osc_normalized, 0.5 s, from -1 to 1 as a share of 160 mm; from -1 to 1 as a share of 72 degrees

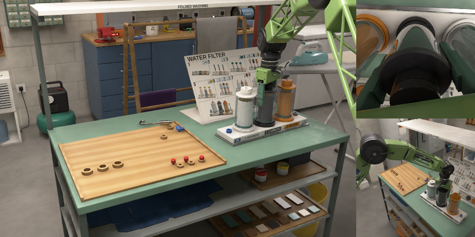R 954 -163 123, 0 0 -100, -51 86 0, 74. Base. Camera -224 540 592, 89 -26 -38, -28 -96 0

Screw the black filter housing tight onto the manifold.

[0.003, -0.003, -0.002, 0.000, 0.001, -0.257, -0.63, 0.000, 0.000, 0.000]
